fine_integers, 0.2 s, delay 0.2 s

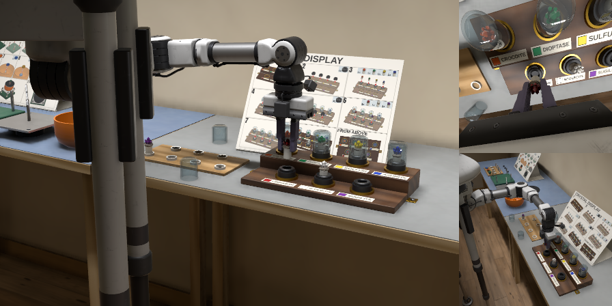R 399 -488 898, 0 -1 -100, -51 -86 1, 21. Base. Camera -1148 -323 1355, 96 -2 -29, -2 -100 0
39908,-48765,89754,30210,-8312,53,2052,0,0,0

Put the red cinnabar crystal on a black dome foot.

39913,-48632,87755,30210,-8313,51,1665,10,4,0
